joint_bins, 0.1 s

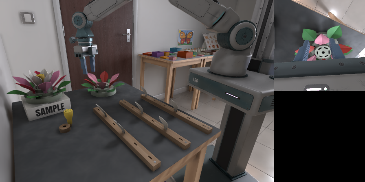R joints 21 56 -11 64 11 64 14, 640 -288 885, -4 3 -100, -72 -70 0, 47. Torso joints 513. Base. Camera 700 497 1080, -35 -86 -37, -93 36 2

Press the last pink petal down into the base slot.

129 139 129 105 128 145 131 109 128 128 128 128
